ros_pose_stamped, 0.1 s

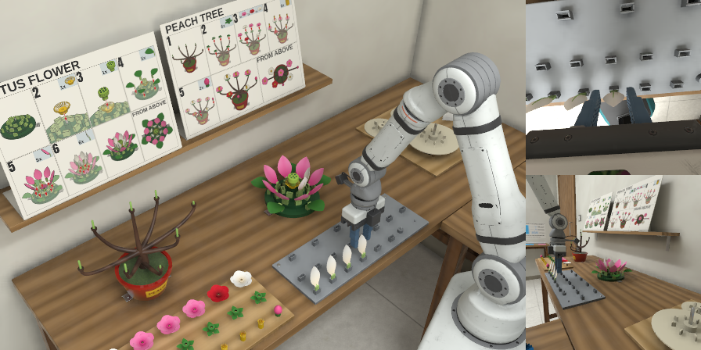R 415 -105 65, -5 2 -100, -32 -95 0, 36. Camera 59 990 1188, 40 -67 -63, -86 -52 1
pose: {position: {x: 0.4154, y: -0.1047, z: 0.0652}, orientation: {x: -0.986, y: 0.164, z: 0.026, w: 0.004}}
gripper: {position: 0.0361}

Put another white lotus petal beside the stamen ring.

pose: {position: {x: 0.4148, y: -0.1048, z: 0.0530}, orientation: {x: -0.986, y: 0.164, z: 0.025, w: 0.004}}
